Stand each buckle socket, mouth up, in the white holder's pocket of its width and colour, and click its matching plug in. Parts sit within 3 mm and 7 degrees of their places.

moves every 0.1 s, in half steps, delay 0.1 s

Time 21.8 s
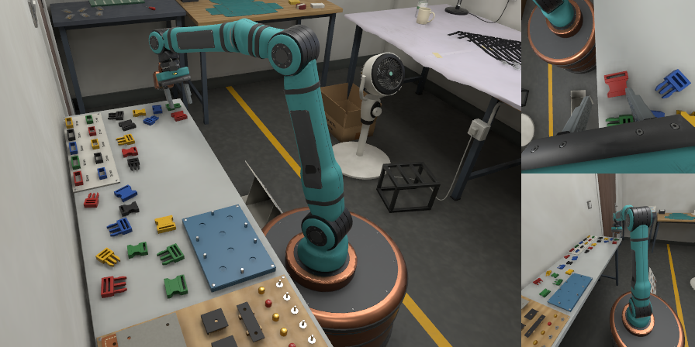C537 R433687594525590464416501446061

hold
hold
hold
hold
R503518500
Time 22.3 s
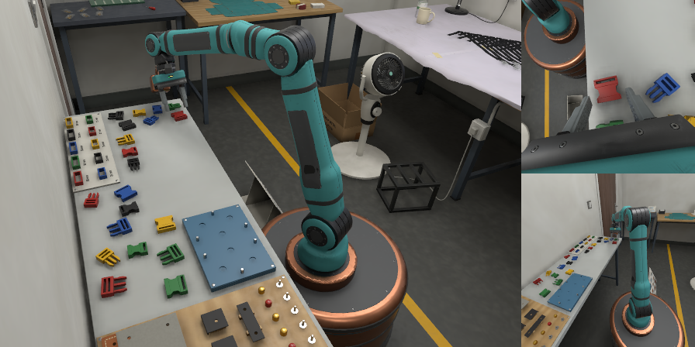C537 R430688591524588460415500448061

R503534500
R503536500
R501526501
hold
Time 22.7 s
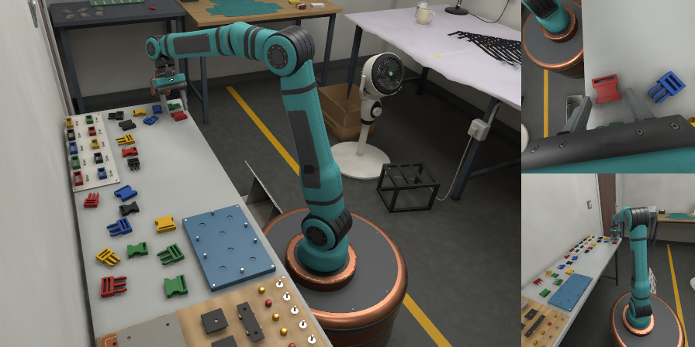C537 R430692591524588460415500448061

R503502500500500500460
R503498500500500500460
R503498500500500500460
R503498500500500500490
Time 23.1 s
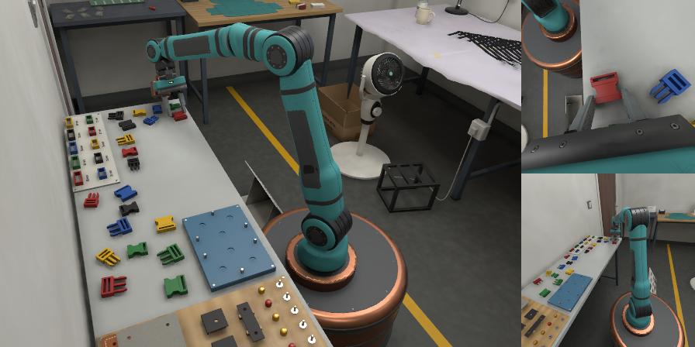C537 R430694591524588460415500448046

R501496499500500500490
R496482487504494502490
R485466470511486506500
R468452437524472513500
R451448407533458521500
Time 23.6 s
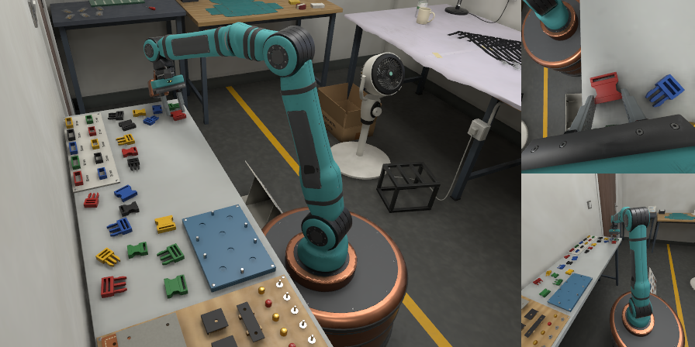C537 R429691589525590464417500445046

R433452379540446528500
R422456362543438537500
R418462355543434542500
R417466350540432548500
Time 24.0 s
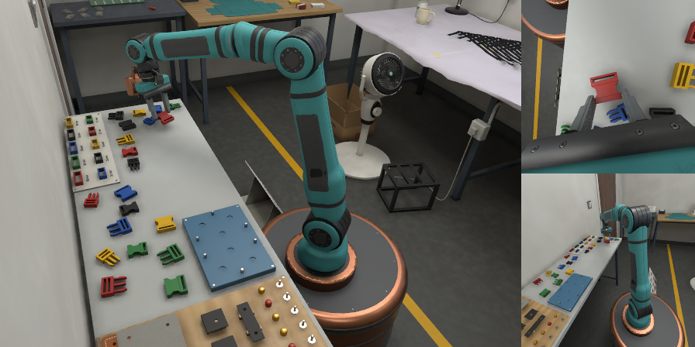C537 R418684570517598490436503423046

R415472349535434552500
R414476347532434555500
R414478347527434557500
R414480347521434560500
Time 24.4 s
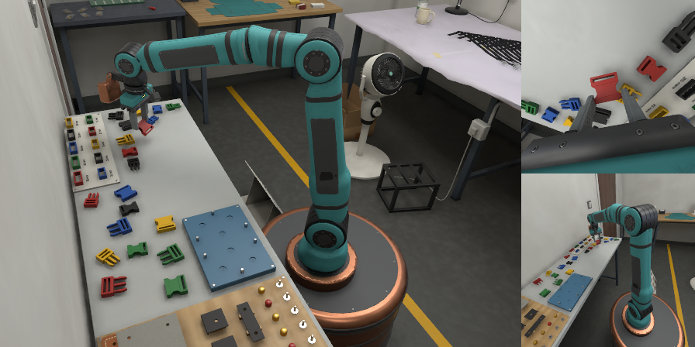C537 R405680547490599511466507406046

R414482347515434563500
R414484347508434564500
R414486347504436565500
R415490349497438564500
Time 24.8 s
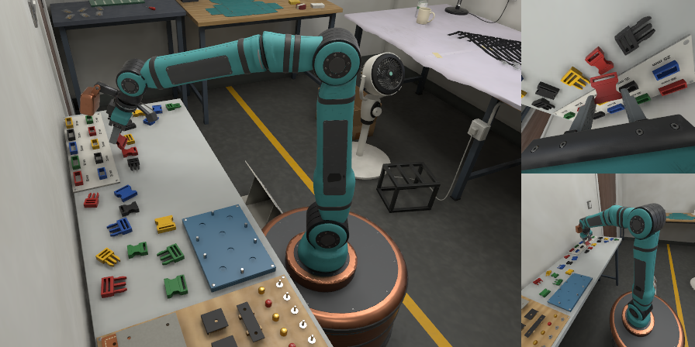C537 R391678523455589509499510400046

R424494363491444558500
R434496381490450551500
R445496401489458544500
R453500418489466535500
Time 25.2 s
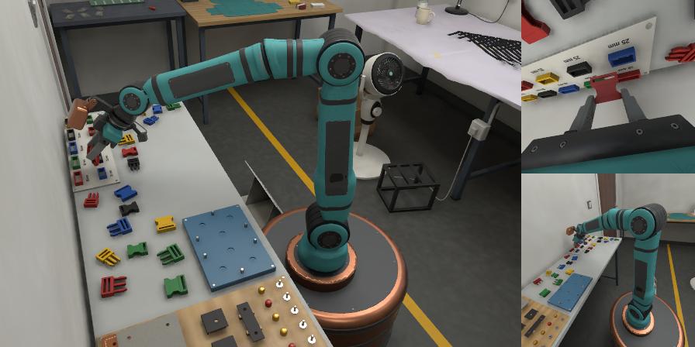C537 R380678501431571489526510404046

R462502437489474527500
R472508455491480520500
R482506473494488514500
hold
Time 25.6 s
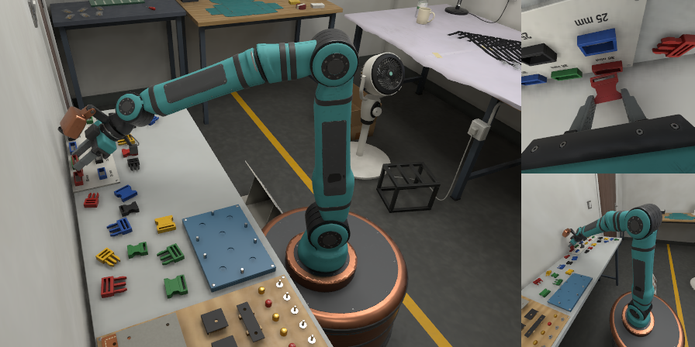C537 R374679490424560475538510408046

hold
R501498499499498501500
hold
hold
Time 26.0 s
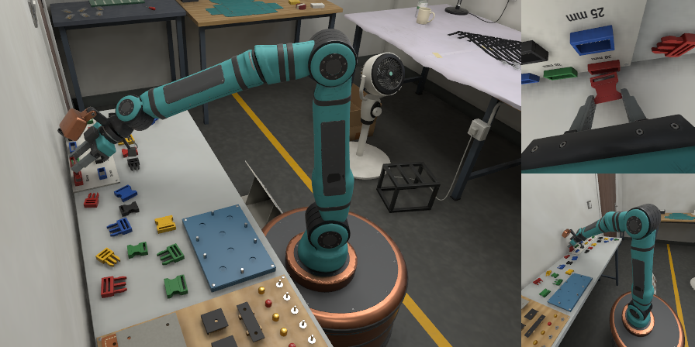C537 R373679489423558472540510409046

hold
hold
R503504500
R501510499497500500500
R499510496
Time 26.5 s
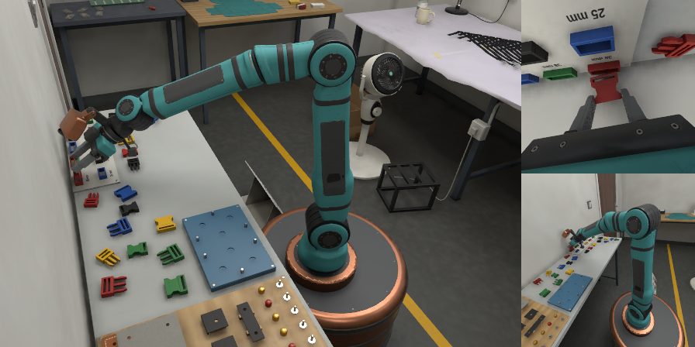C537 R373679489423558472540509409046

R497508491
R500506494496500501500
R504508499491500505500
R505514506483500511500
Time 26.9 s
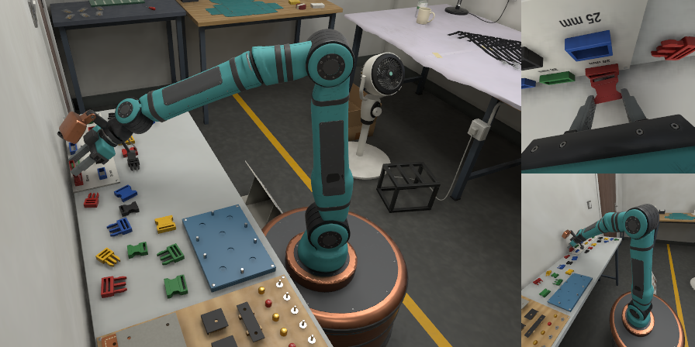C537 R372681488423557471540508409046

R507520507475500515500
R505516509477500513500
R505508506
hold
